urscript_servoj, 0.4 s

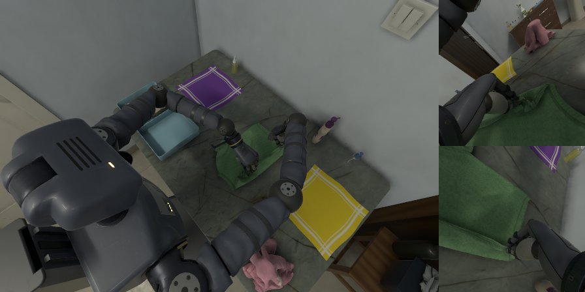R joints 84 5 -101 38 100 -65 -46, 672 -68 30, 0 -43 -90, 24 88 -41, 0, tips 14 41 125, 22 51 126, 4 51 125, -13 47 122, -28 49 110. L joints 67 31 -87 99 97 -35 -36, 458 -60 48, 1 -30 -95, -2 95 -30, 0, tips 14 -42 125, 22 -53 126, 4 -51 125, -12 -47 122, -27 -49 110. Torso joints 602. Base. Camera 190 -210 876, 27 35 -90, 76 -65 -2
servoj([1.4624, 0.0827, -1.7577, 0.6711, 1.7418, -1.1408, -0.7978]) # right
rq_move(255) # right
set_thumb([0.014, 0.041, 0.125]) # right
set_index([0.022, 0.051, 0.126]) # right
set_middle([0.004, 0.051, 0.125]) # right
set_ring([-0.013, 0.047, 0.122]) # right
set_little([-0.028, 0.049, 0.110]) # right
servoj([1.1649, 0.5427, -1.5104, 1.7362, 1.7007, -0.6195, -0.6259]) # left
rq_move(255) # left
set_thumb([0.014, -0.042, 0.125]) # left
set_index([0.022, -0.053, 0.126]) # left
set_middle([0.004, -0.051, 0.125]) # left
set_ring([-0.012, -0.047, 0.122]) # left
set_little([-0.027, -0.049, 0.110]) # left
set_torso([0.602])
set_base([0.000, 0.000, 0.0000])

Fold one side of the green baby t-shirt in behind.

servoj([1.4613, 0.0780, -1.7567, 0.6648, 1.7415, -1.1414, -0.7994]) # right
set_thumb([0.022, 0.085, 0.098]) # right
set_index([0.018, 0.025, 0.112]) # right
set_middle([0.005, 0.039, 0.119]) # right
set_little([-0.028, 0.050, 0.110]) # right
servoj([1.0810, 0.5833, -1.4638, 1.7149, 1.7891, -0.6208, -0.7976]) # left
set_thumb([0.021, -0.085, 0.099]) # left
set_index([0.019, -0.026, 0.113]) # left
set_middle([0.005, -0.039, 0.118]) # left
